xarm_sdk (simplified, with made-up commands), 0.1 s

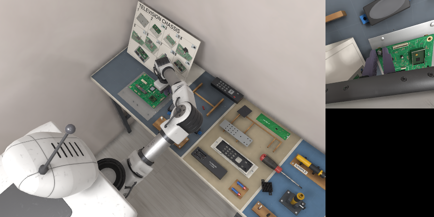R 738 237 30, 0 0 -100, -100 7 0, 13. Base. Camera 245 -395 1282, 28 41 -87, 70 -71 -10
arm.set_servo_cartesian([738.0, 237.3, 29.7, -179.7, 0.1, -94.0])
arm.set_gripper_position(102)
base.move(0.0, 0.0, 0.0)

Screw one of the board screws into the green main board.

arm.set_servo_cartesian([737.5, 237.8, 29.0, -179.8, 0.2, -92.7])
arm.set_gripper_position(177)
